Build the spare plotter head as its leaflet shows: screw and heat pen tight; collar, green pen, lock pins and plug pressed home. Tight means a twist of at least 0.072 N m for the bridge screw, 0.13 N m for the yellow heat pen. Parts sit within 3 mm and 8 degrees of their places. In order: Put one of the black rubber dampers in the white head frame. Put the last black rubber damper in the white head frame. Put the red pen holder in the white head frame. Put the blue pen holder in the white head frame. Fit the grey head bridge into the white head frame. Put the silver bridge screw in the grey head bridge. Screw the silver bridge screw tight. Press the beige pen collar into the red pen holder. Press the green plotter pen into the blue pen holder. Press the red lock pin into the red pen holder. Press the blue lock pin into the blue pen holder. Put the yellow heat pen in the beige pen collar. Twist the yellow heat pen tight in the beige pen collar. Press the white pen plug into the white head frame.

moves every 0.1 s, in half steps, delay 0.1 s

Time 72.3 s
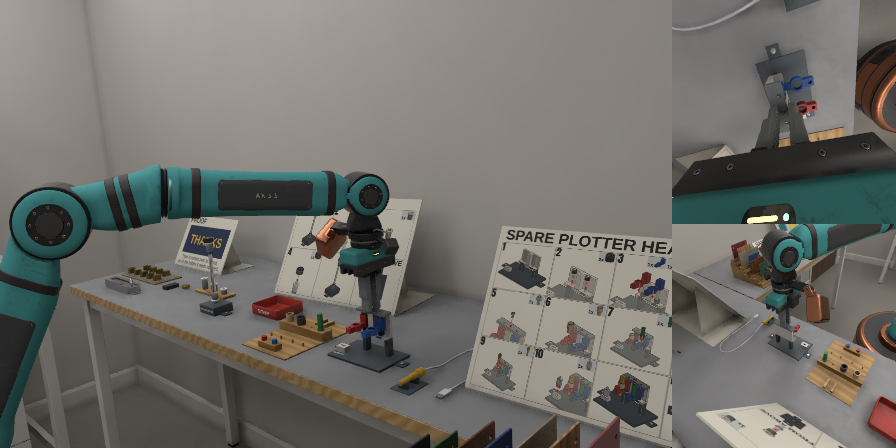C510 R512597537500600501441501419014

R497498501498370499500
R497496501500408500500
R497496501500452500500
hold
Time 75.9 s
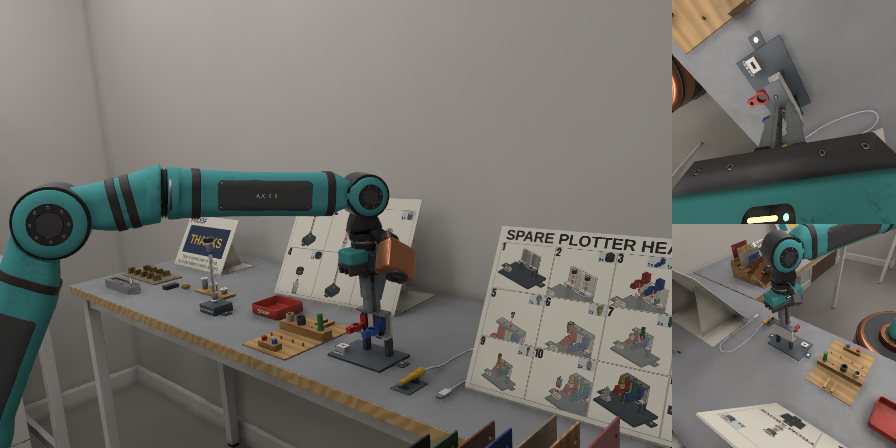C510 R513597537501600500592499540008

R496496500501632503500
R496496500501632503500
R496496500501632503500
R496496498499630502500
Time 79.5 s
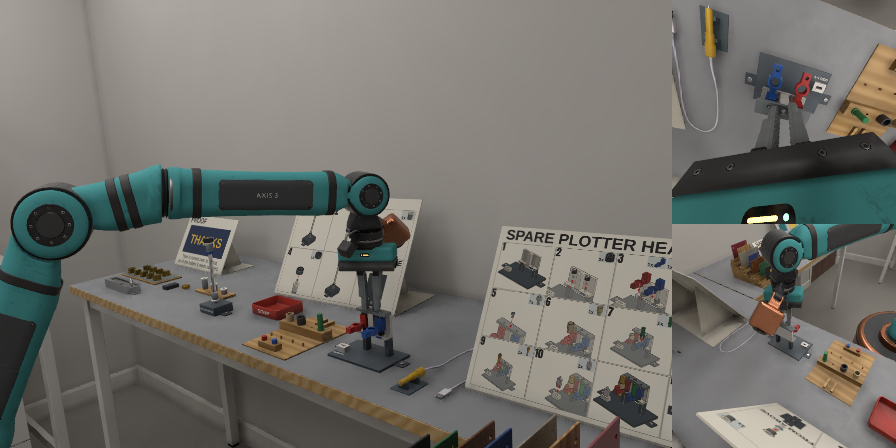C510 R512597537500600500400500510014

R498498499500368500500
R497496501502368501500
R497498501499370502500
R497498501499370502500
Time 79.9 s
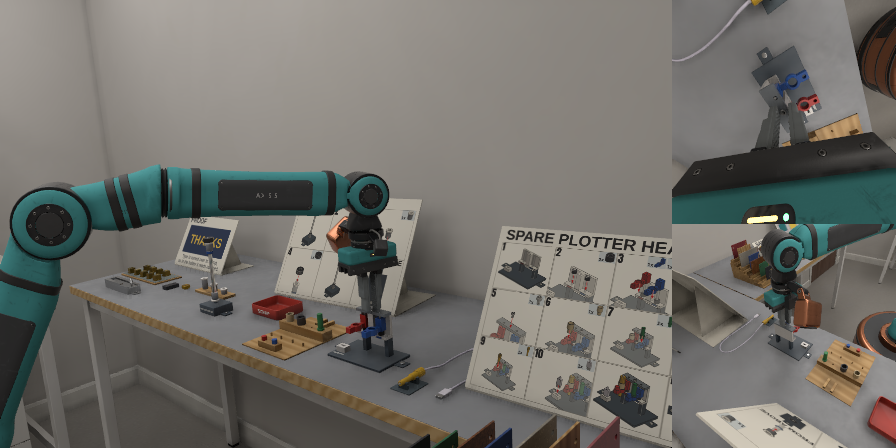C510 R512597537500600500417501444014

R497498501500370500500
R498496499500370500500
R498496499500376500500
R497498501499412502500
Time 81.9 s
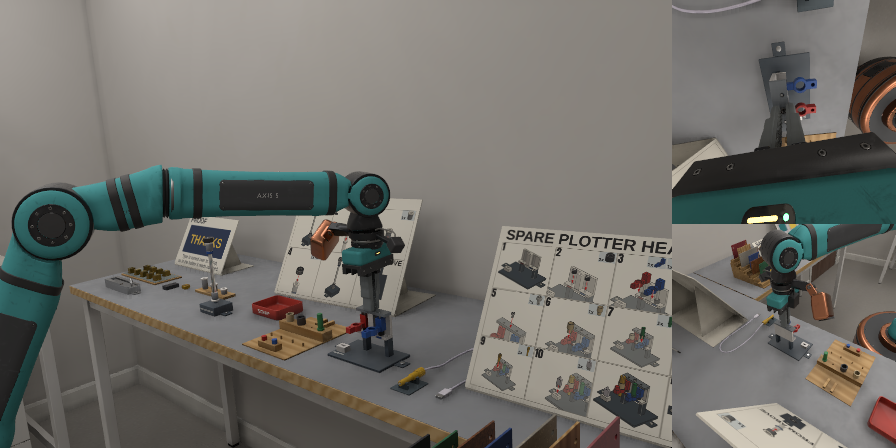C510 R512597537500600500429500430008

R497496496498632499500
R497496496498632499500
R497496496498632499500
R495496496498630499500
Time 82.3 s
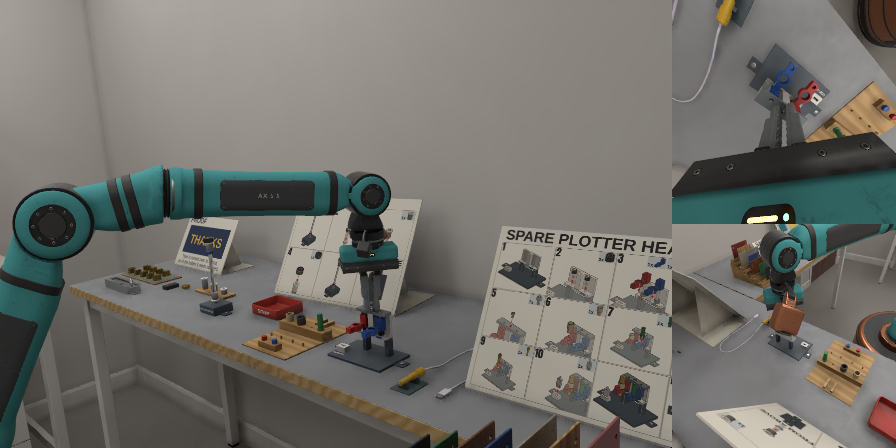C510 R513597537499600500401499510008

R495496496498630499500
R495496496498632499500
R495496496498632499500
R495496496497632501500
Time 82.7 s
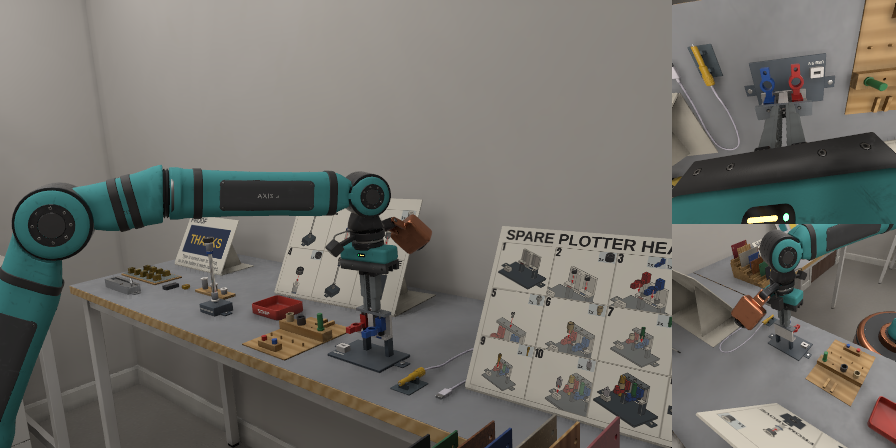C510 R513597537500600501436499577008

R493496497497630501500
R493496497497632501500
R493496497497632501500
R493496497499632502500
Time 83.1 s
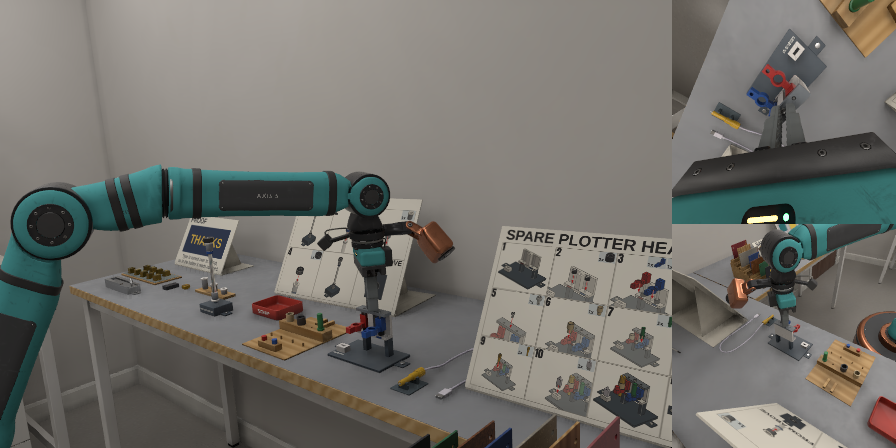C510 R513597537501600501499499600008

R495496497498630504500
R495496497498630504500
R494496499498632504500
R494496499499632502500
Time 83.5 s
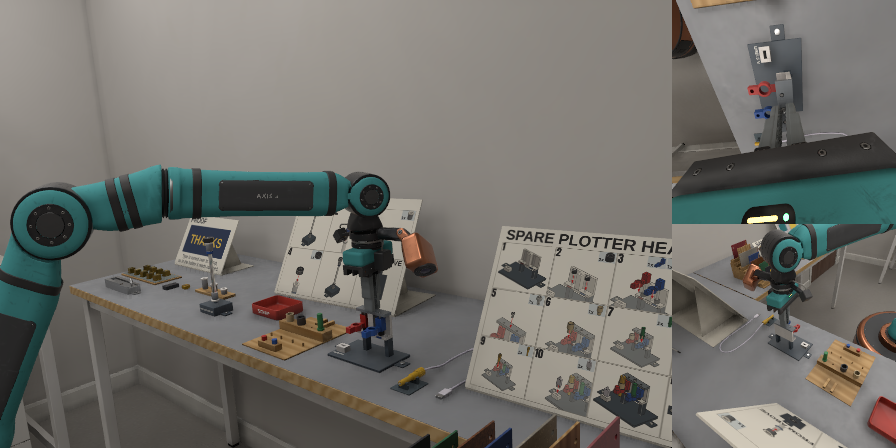C510 R513597537501600501576499565008

R494496499499632502500
R494496499499630502500
R496496500499632502500
R496496500499632502500
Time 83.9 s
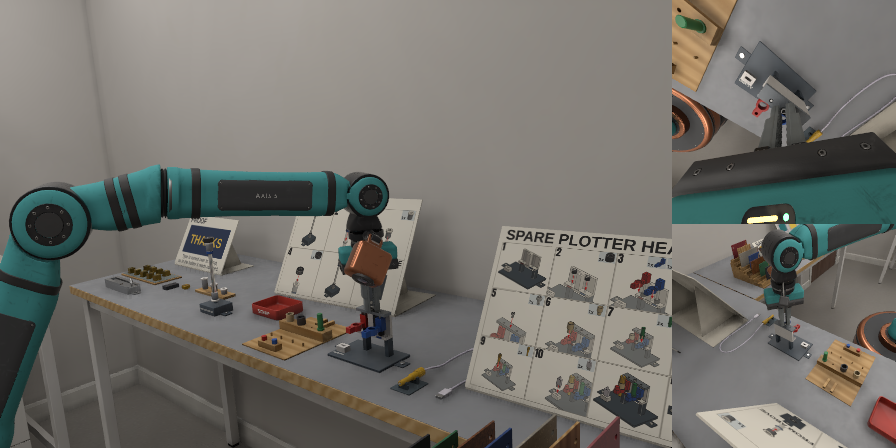C510 R513597537501600500600499502008

R496496500501632503500
R496496500501630503500
R496496500501622503500
R496496498501586503500
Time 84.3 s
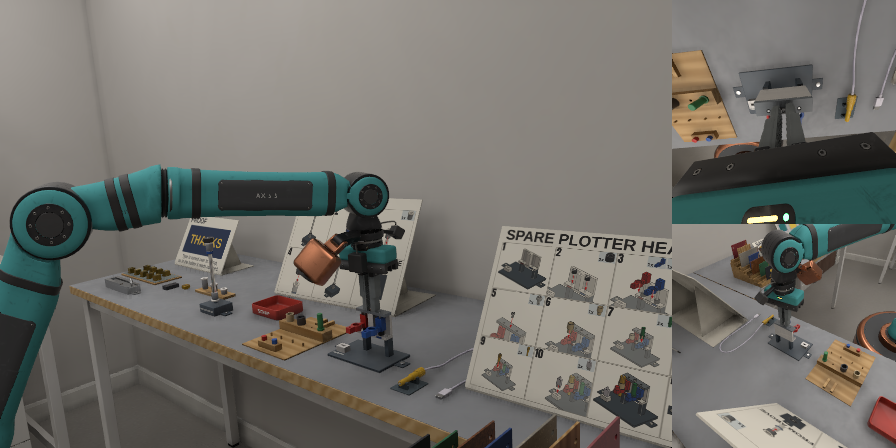C510 R512597537501600500572499431008

R498496499502546501500
hold
R498496499500502500500
hold
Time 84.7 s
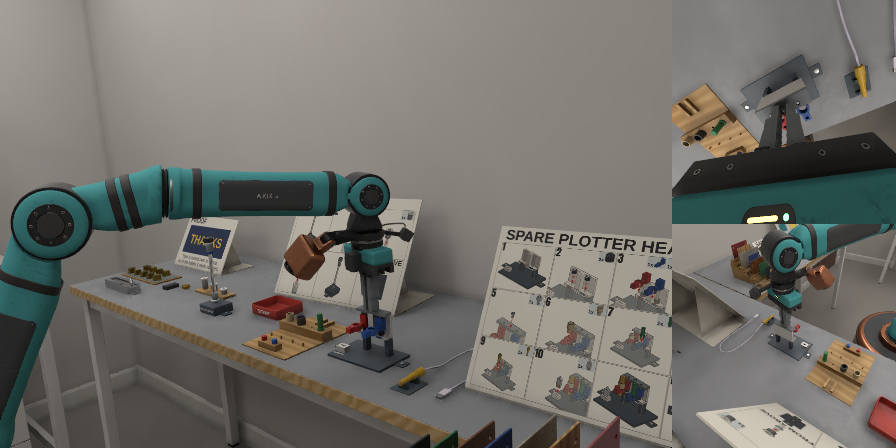C510 R512597537500600500549500413008

R498496499500498500514
R498496499500500500506
R498496499500492500500
R497498501498456499500
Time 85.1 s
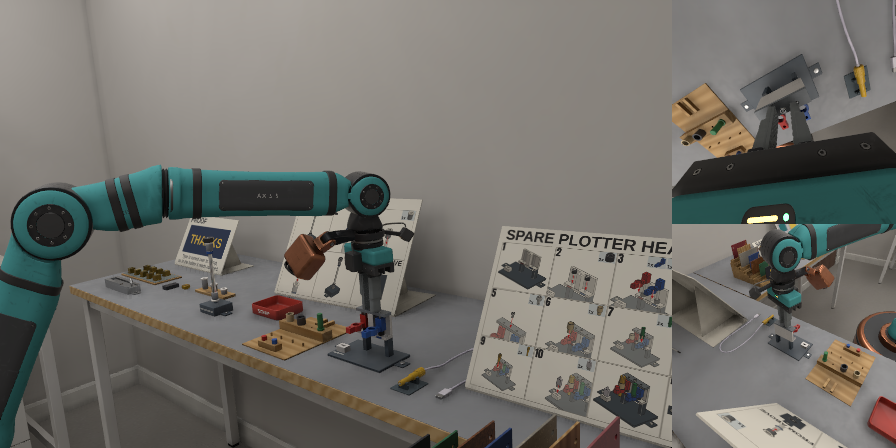C510 R512597536500600500549501413014

R497498501498414499500
R497496501500384500500
R497496501500372500500
R497496501500370500500
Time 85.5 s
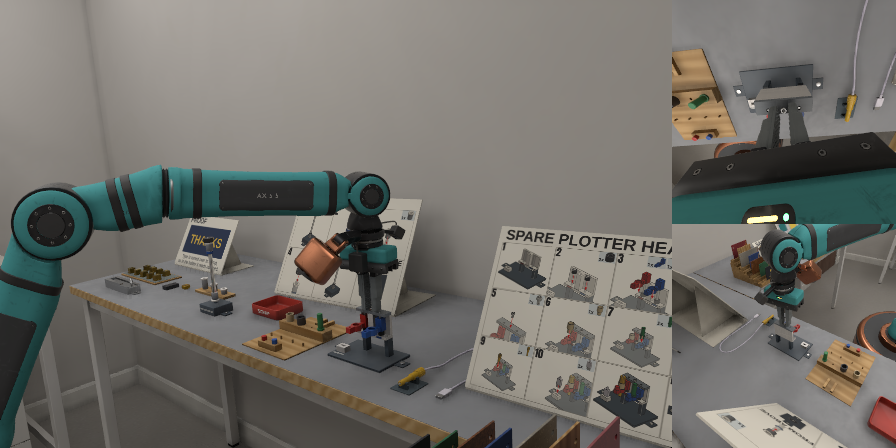C510 R512597537499600500584500446014

R497498501501368498500
R497498501501370498500
R498498499501370498500
R498496499498370499500
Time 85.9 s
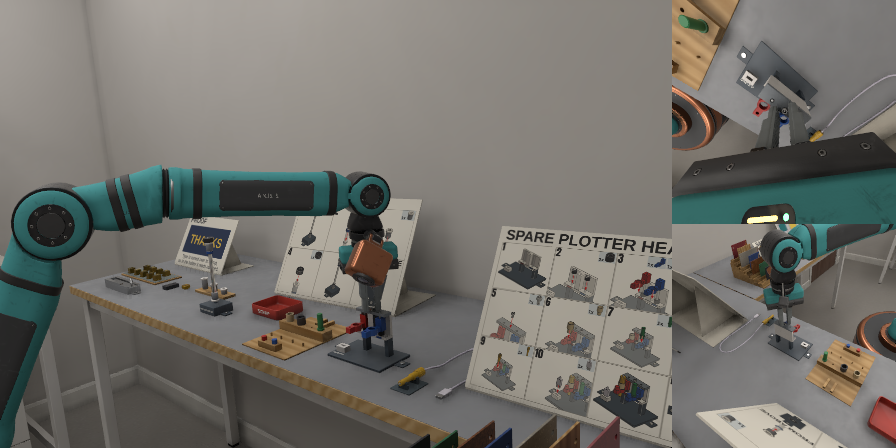C510 R512597537500600500598500521014

R498496499498368499500
R497496501501370498500
R497498501501370498500
R496496500501370498500
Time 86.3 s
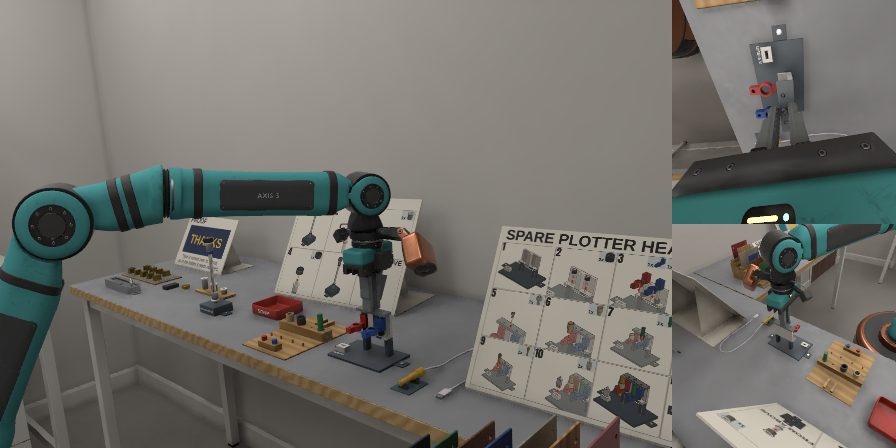C510 R512597537500600500546500589014

R497498501500370500500
R498498499500370500500
R498498499500370500500
R498496499503370499500
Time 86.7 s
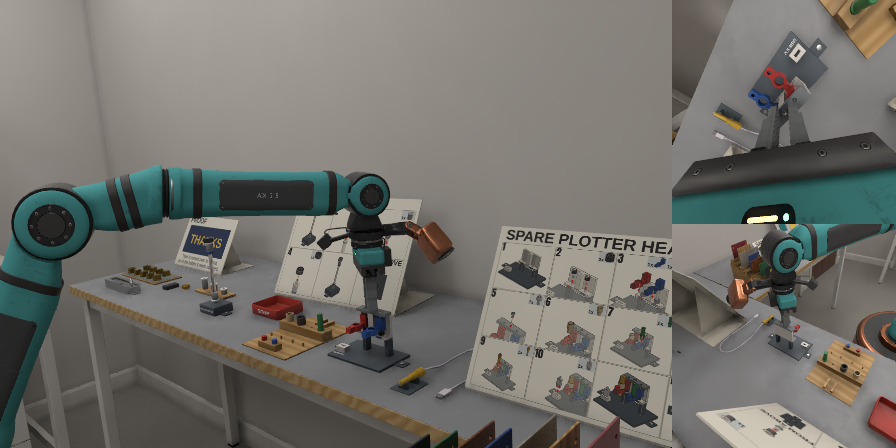C510 R512597537500600499480501598014

R497496501502370501500
R497496501502370501500
R497498501500368500500
R498496499500368500500
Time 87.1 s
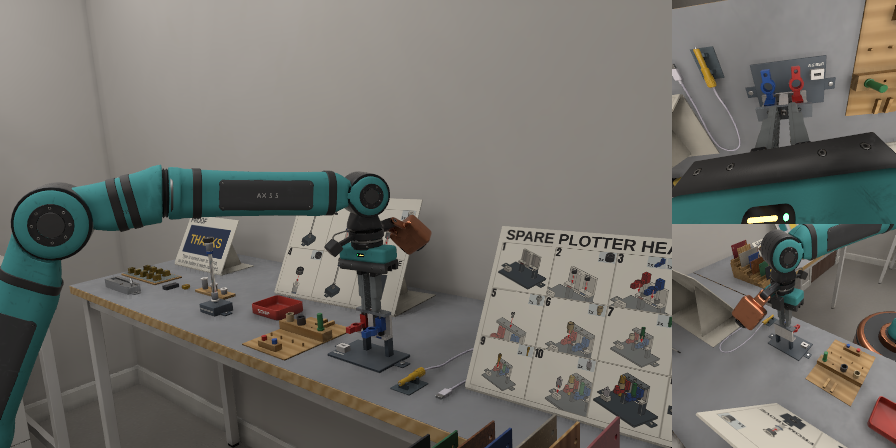C510 R512597537500600500412500547014

R498496499500370500500
R498498499502370501500
R497498501502370501500
R497498501502370501500
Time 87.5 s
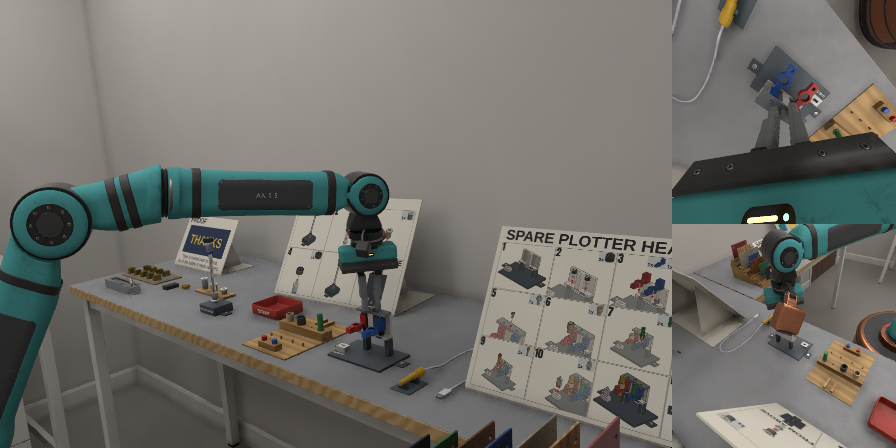C510 R512597537500600500402500480014

R497498501500370500500
R498498499499370502500
R498498499499370502500
R498496499499370502500
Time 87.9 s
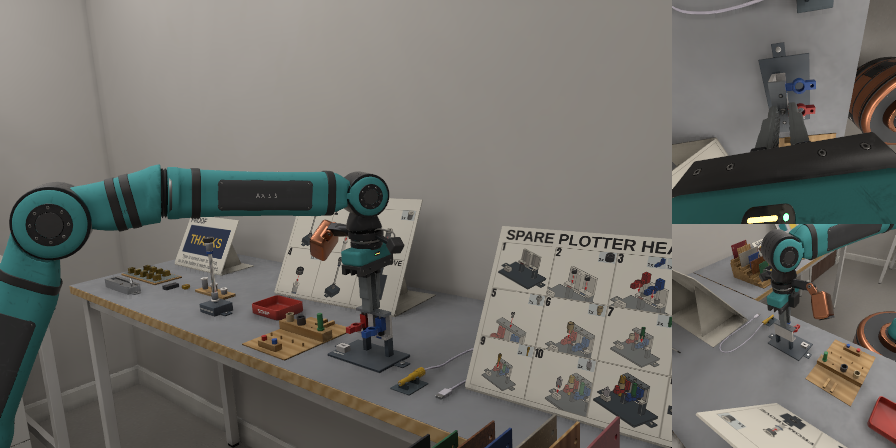C510 R512597537500600500444500417014

R497498501500376500500
R497496501500412500500
hold
hold
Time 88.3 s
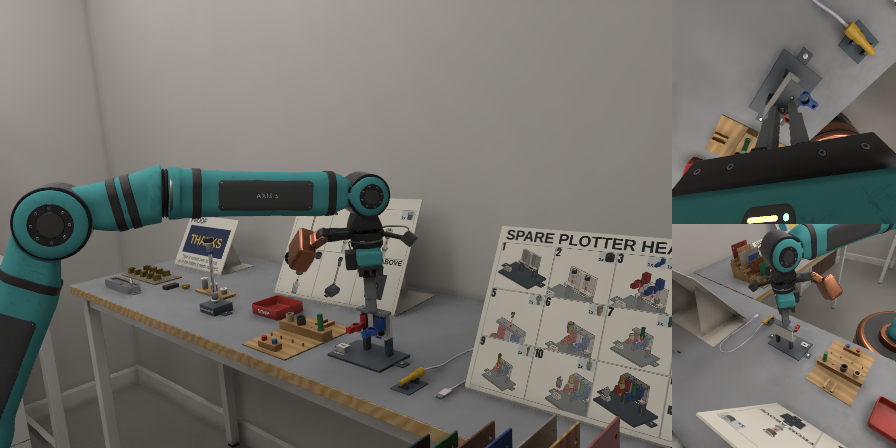C510 R512597537500600501506501400014

hold
R497498501498500499500
hold
hold
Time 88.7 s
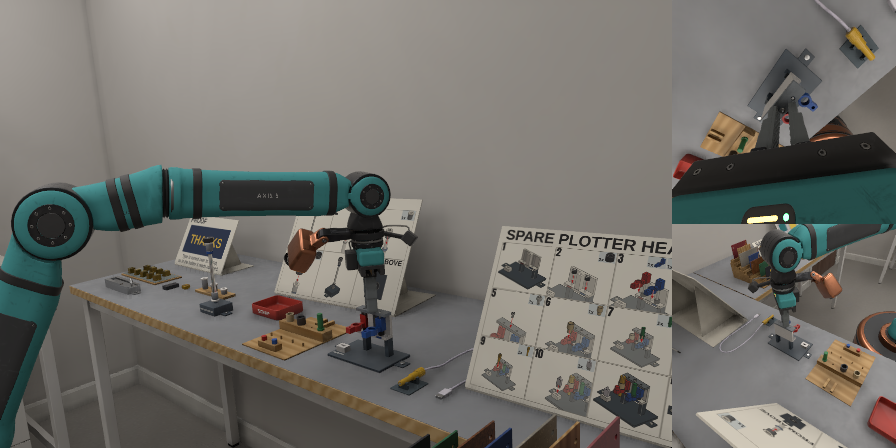C510 R512597537500600500509500400014

R498496499500500500486
hold
hold
hold
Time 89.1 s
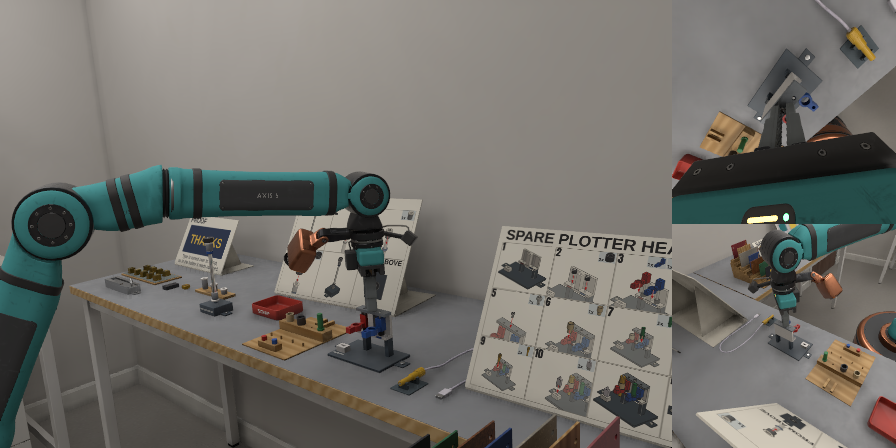C510 R512597537499600500509500400008

R498496499501508498500
R498496499501544498500
R498496499500586500500
R498496499500618500500
R499496497500628500500
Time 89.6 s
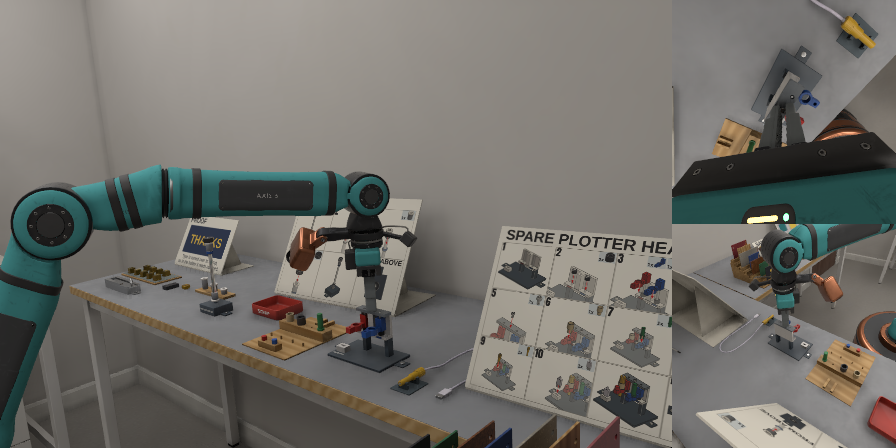C510 R512597537500600500488500401008

R499496497500632500500
R497496496500632500500
R497496496498632499500
R497496496498632499500
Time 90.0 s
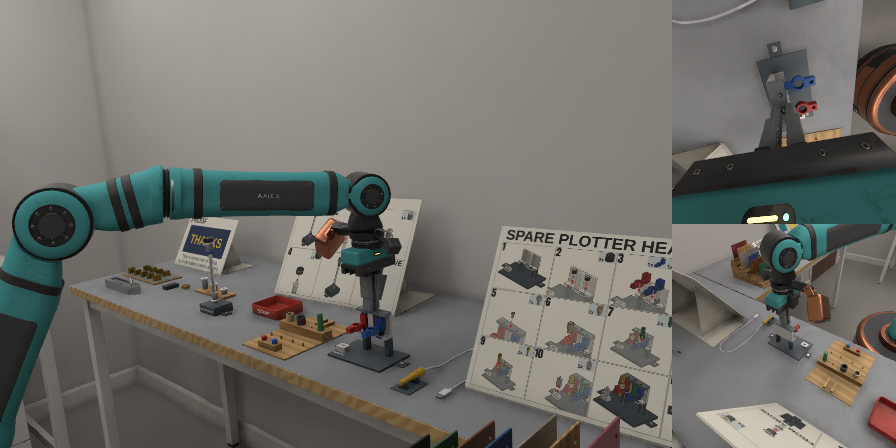C510 R512597537499600500422500437008

R497496496498632499500
R495496496498632499500
R495496496498632499500
R495496496498632499500
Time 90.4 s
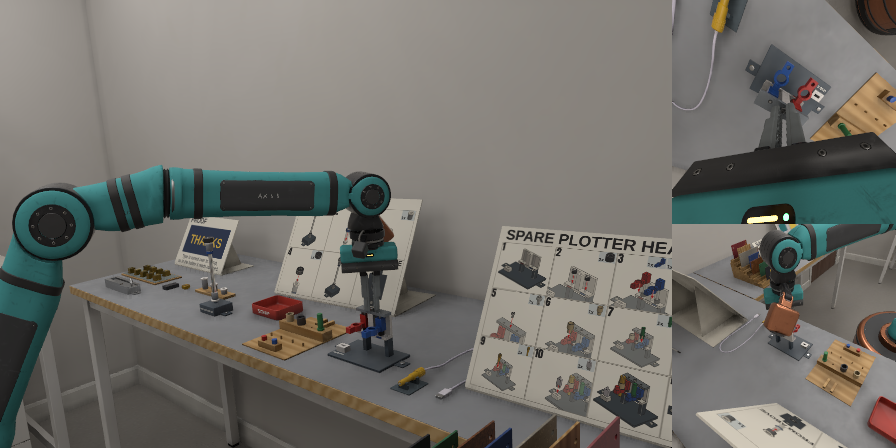C510 R513597537500600501402500519008

R495496496498632499500
R495496496498632499500
R494496495497632501500
R494496495497632501500
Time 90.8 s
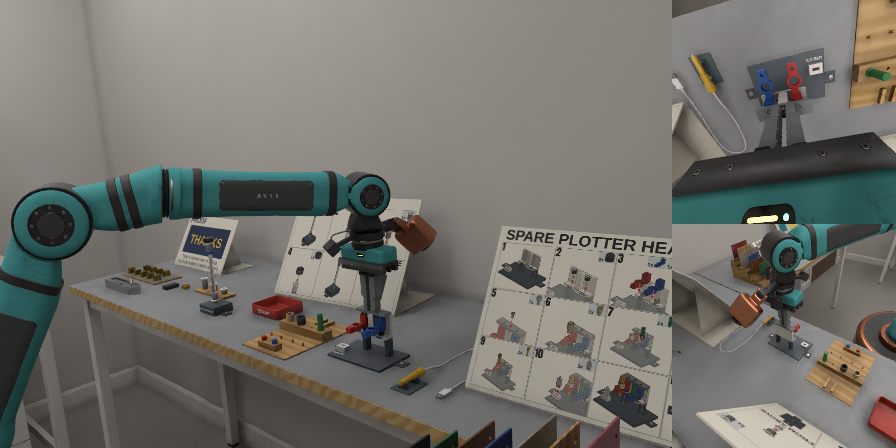C510 R513597537501600501436500577008

R493496497499630502500
R493496497499630502500
R493496497499632502500
R493496497498632504500
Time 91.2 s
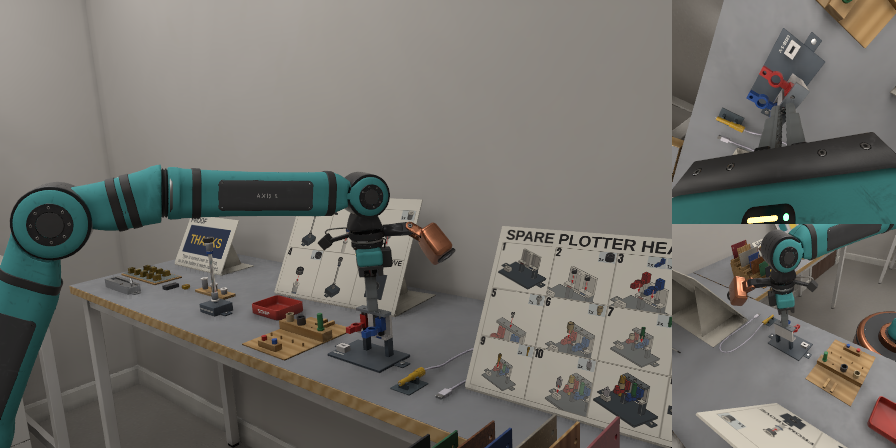C510 R513597537501600501508499600008

R494496499498632504500
R494496499498632504500
R494496499498632504500
R494496499498632504500
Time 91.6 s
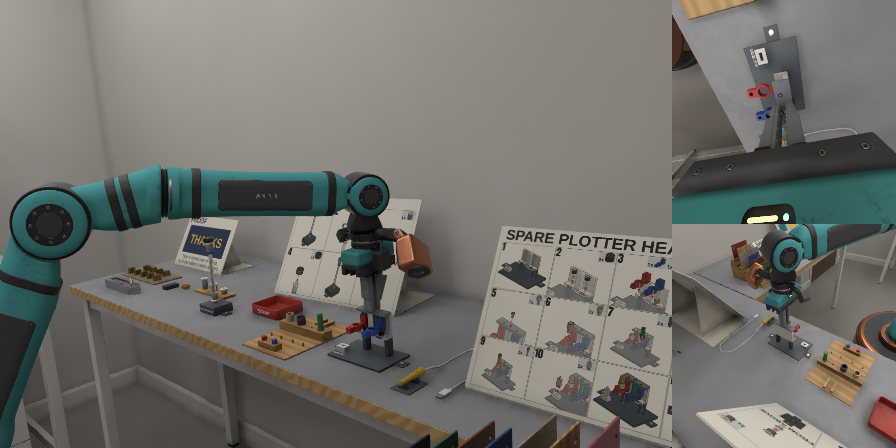C510 R513597537501600500582499557008

R494496499499632502500
R496496500499632502500
R496496500501632503500
R496496500501630503500
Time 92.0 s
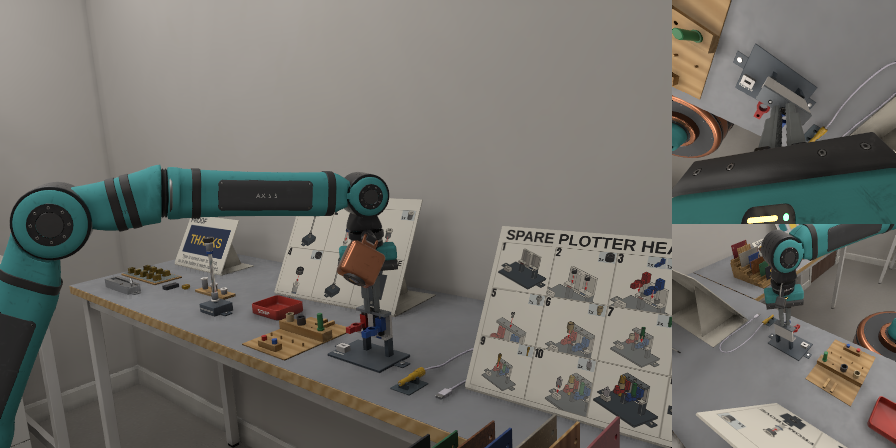C510 R513597537501600500600499492008

R496496500501630503500
R496496500500622500500
R497496501500588500500
hold
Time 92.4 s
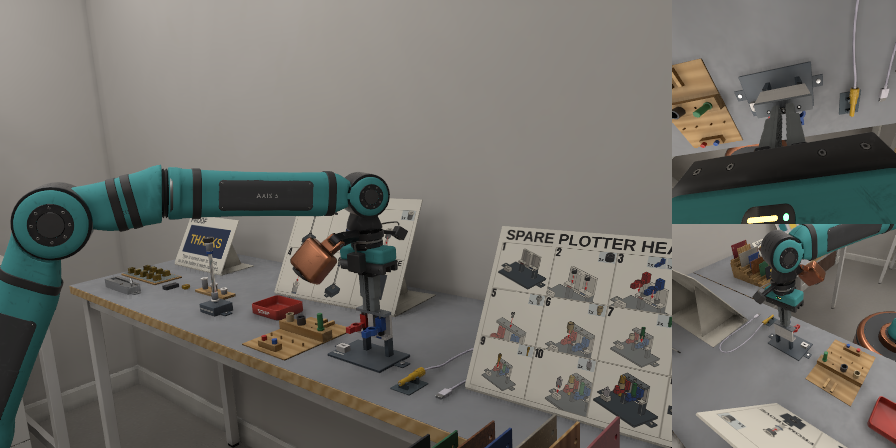C510 R512597537500600500566500424008

hold
R498496499502502501500
hold
hold
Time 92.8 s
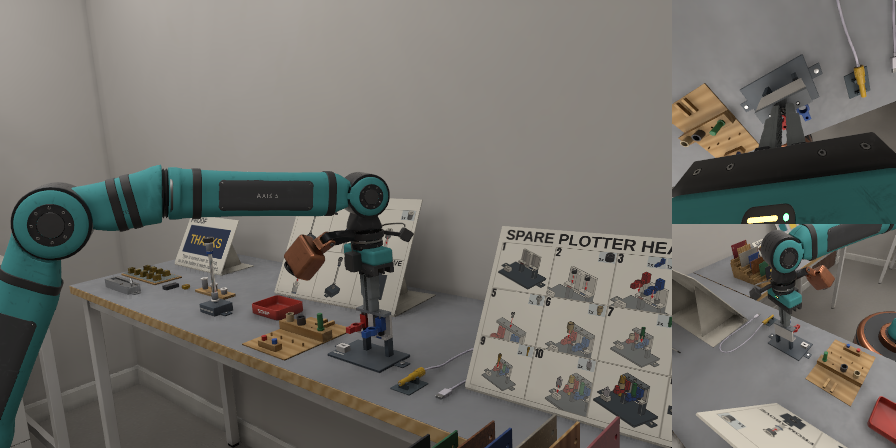C510 R512597537500600500549500413008

R498496499500500500514
R498496499498500499506
R497496501500492500500
R497496501500456500500
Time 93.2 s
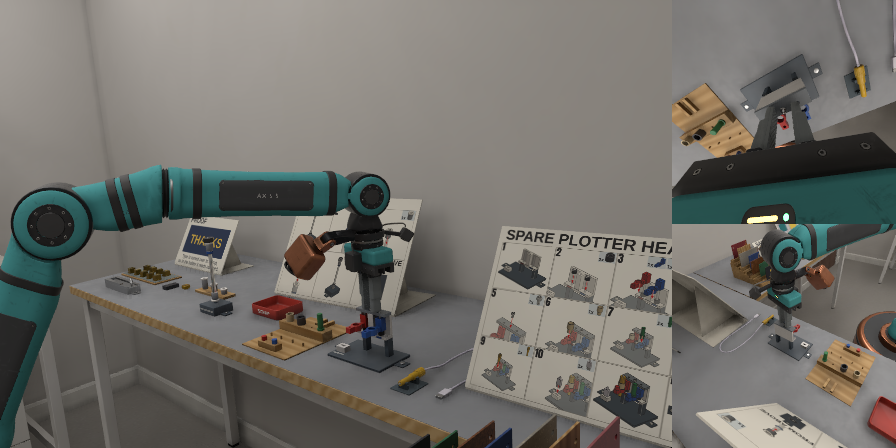C510 R512597537500600500549500413014

R497496501500414500500
R498498499500384500500
R497498501500372500500
R497498501500370500500
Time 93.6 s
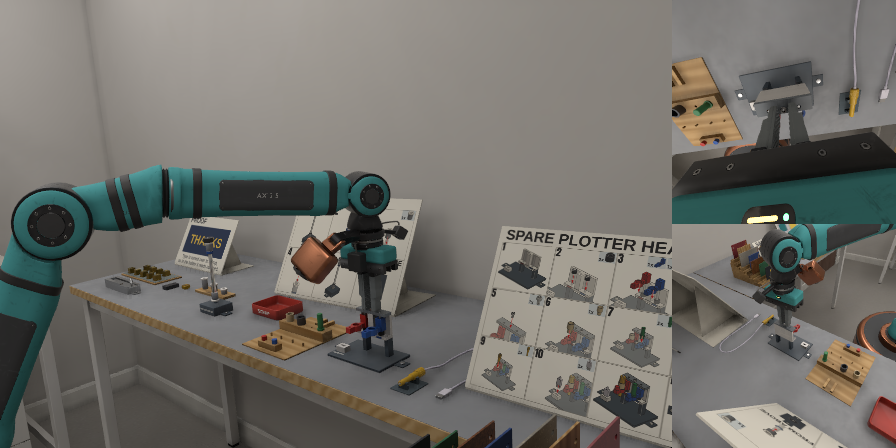C510 R512597537499600500579500439014

R497496501501370498500
R497496501501370498500
R498496499501370498500
R498498499499368497500
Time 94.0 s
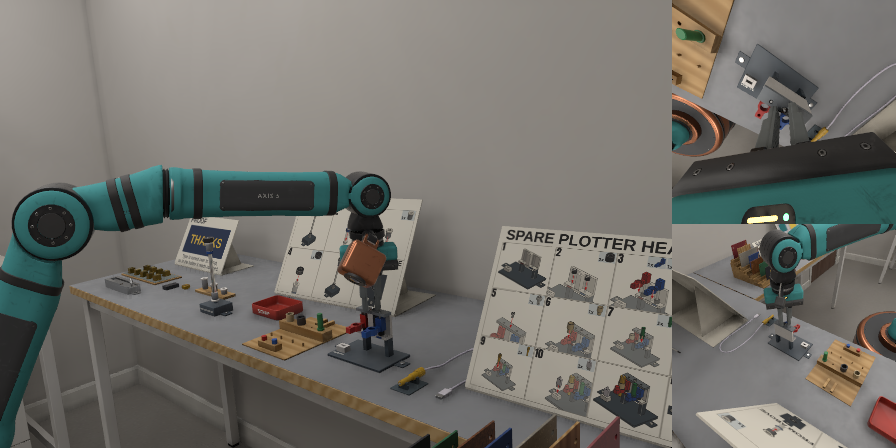C510 R512597537499600500599501511014

R498498499499368497500
R497496501501370498500
R497496501500370500500
R497496501500370500500
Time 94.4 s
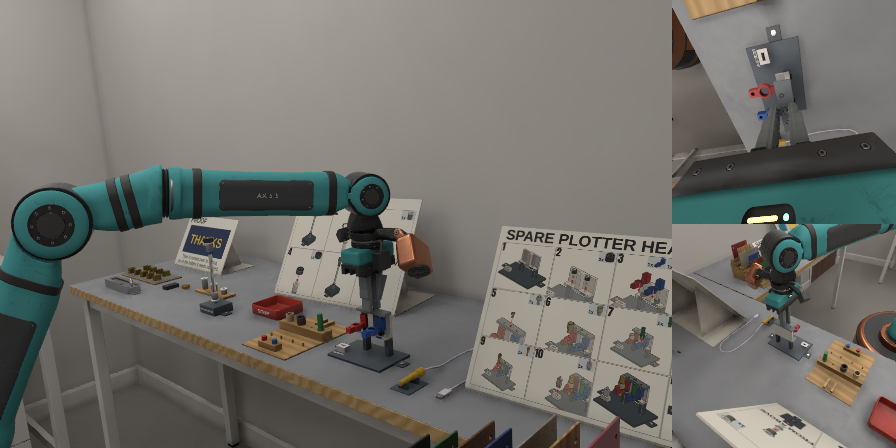C510 R512597537500600500562500578014

R497498501501370498500
R498498499501370498500
R498498499501370498500
R498498499500370500500
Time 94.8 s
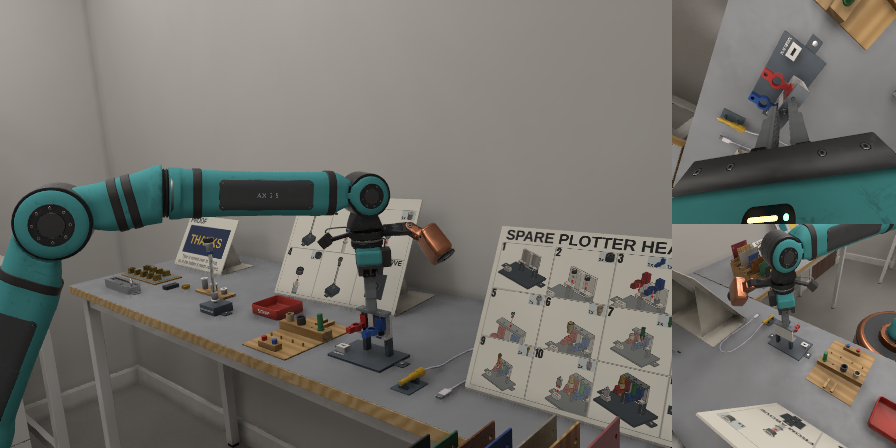C510 R512597537500600500489500599014

R497496501502370501500
R497496501502370501500
R498496499502370501500
R498498499500370500500
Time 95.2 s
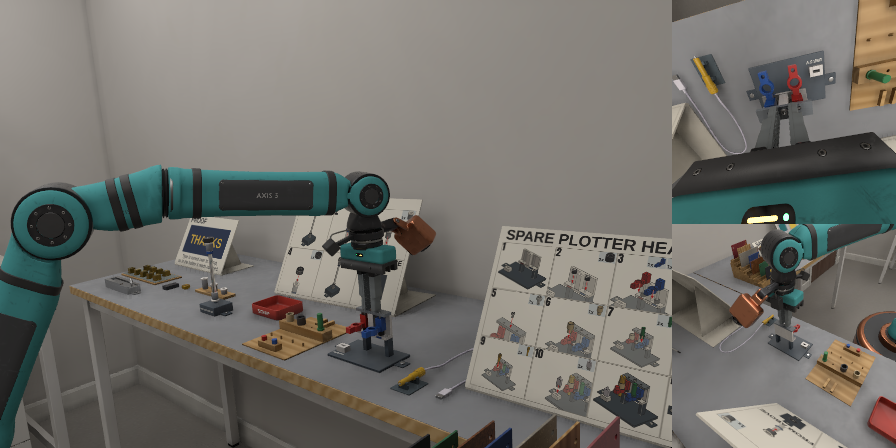C510 R512597537500600500422500563014

R498498499500370500500
R497498501500370500500
R497496501500368500500
R497496501500368500500
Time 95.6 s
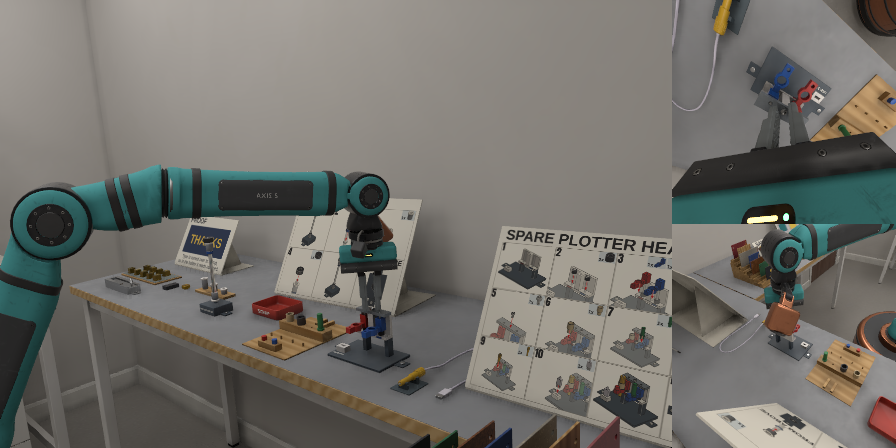C510 R512597537500600500400500490014

R497498501499370502500
R498498499499370502500
R498498499499370502500
R498496499500370500500
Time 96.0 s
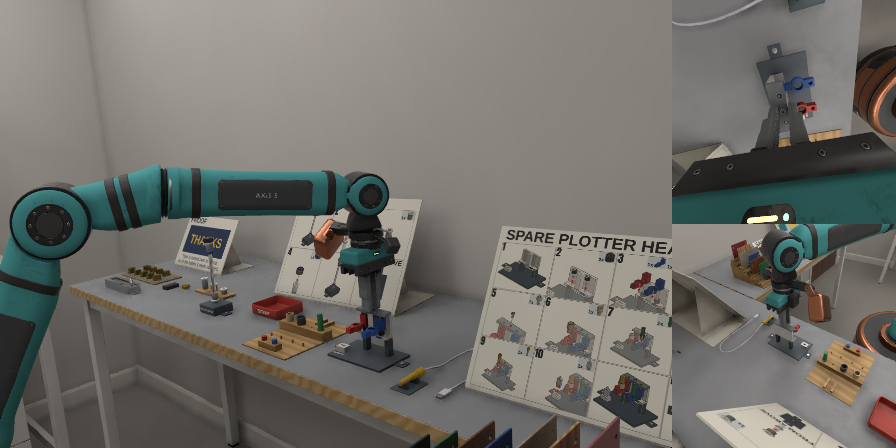C510 R512597537500600500436500423014

R497496501500376500500
R497498501500412500500
R497498501
hold
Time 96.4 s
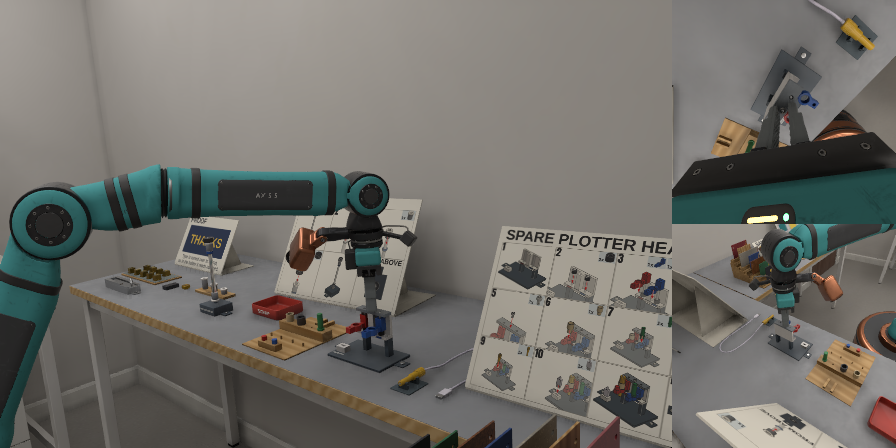C510 R512597537500600501503501400014

hold
hold
R497498501500500500486
hold
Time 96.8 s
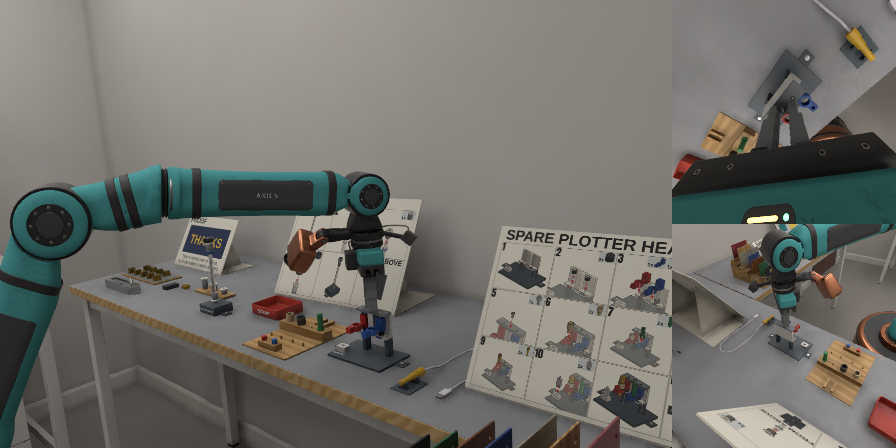C510 R512597537500600500509500400014

hold
hold
R498498499500524500500
R498498499500564500500
R498498499500604500500
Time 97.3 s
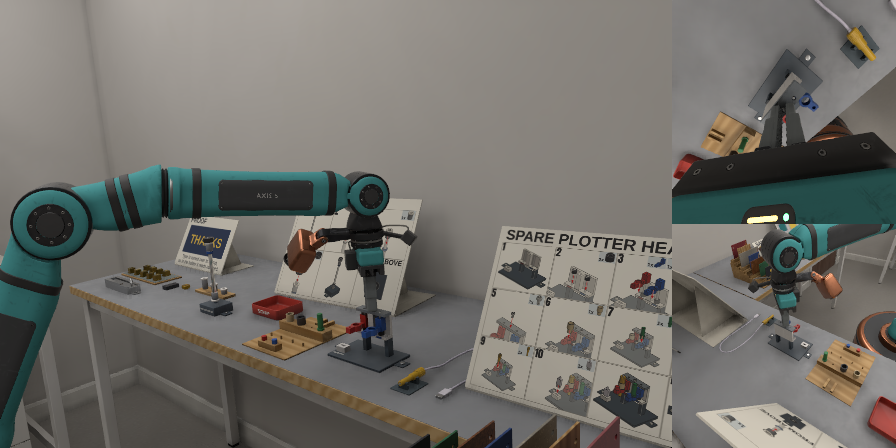C510 R512597537500600500502500400008

R498498499500624500500
R499498497500630500500
R497498496500630500500
R497498496500630500500
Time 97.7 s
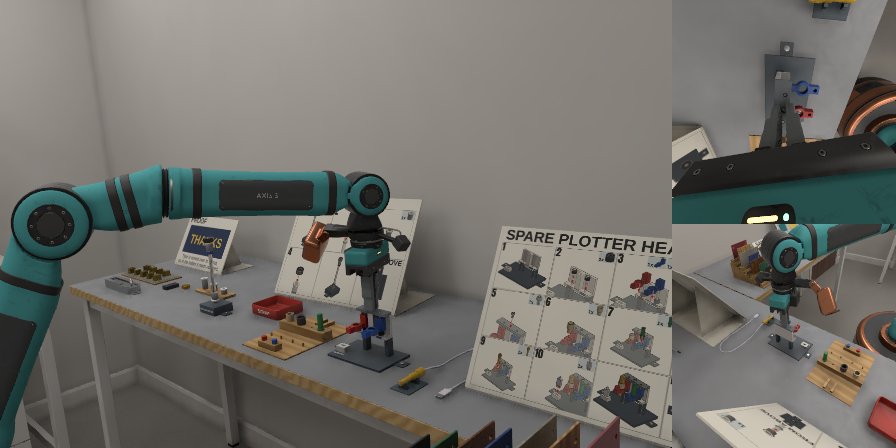C510 R512597537500600500437500423008

R497496496500630500500
R497496496500630500500
R497496496498630499500
R495496496498630499500
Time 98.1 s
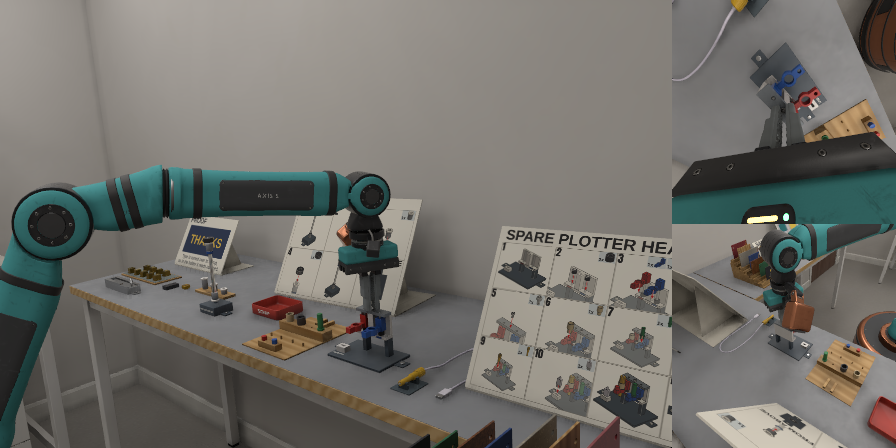C510 R513597537500600501402500479007

R495496496498630499500
R495496496498630499500
R495496496497630501500
R495496496497630501500
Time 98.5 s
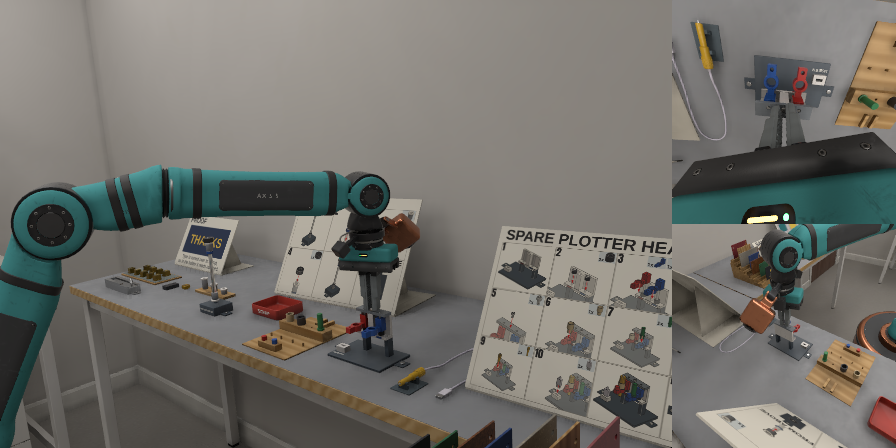C510 R513597537500600501415500553007

R495496496499630502500
R495496497497630501500
R495496497497630501500
R493496497497630501500
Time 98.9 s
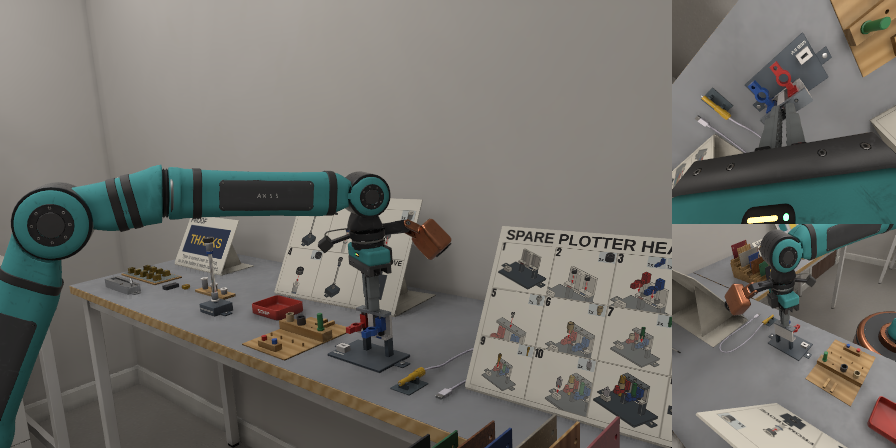C510 R513597537500600501476499597007

R495496497499630502500
R495496497499630502500
R495496497499630502500
R494496499497630501500
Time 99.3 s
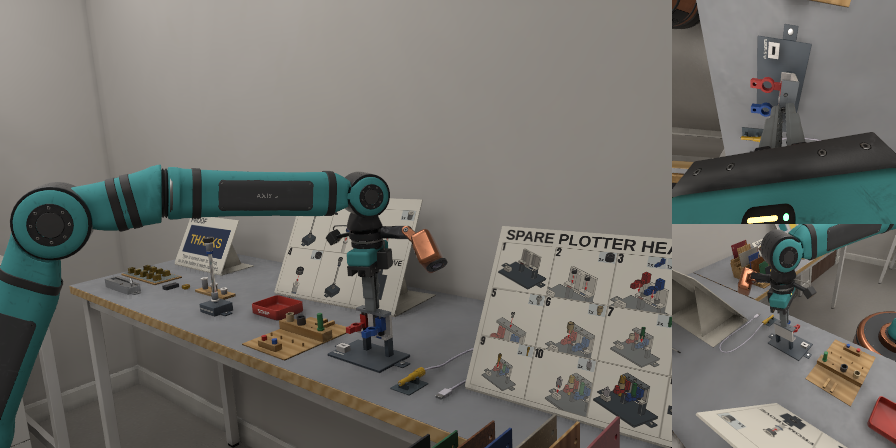C510 R513597537501600501559499581007

R494496499499630502500
R494496499498632504500
R496496498501632503500
R496496498499608502500
